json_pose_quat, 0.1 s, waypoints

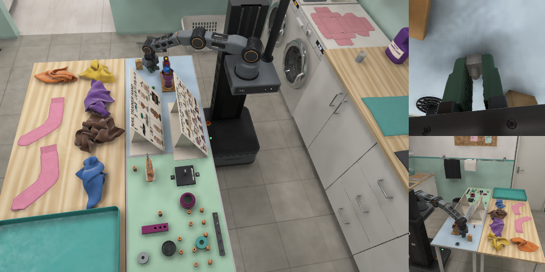R -151 -593 20, 0 -1 -100, 56 -83 0, 15. Base. Camera 1306 -539 1347, -55 14 -83, 15 99 7
{"arm": {"position": [-0.151, -0.593, 0.020], "rotation": [0.002, 0.957, 0.291, -0.003], "gripper": 0.015}, "base": [0.000, 0.000, 0.000]}

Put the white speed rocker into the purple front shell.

{"arm": {"position": [-0.151, -0.593, 0.027], "gripper": 0.008}, "base": [-0.001, 0.000, 0.000]}
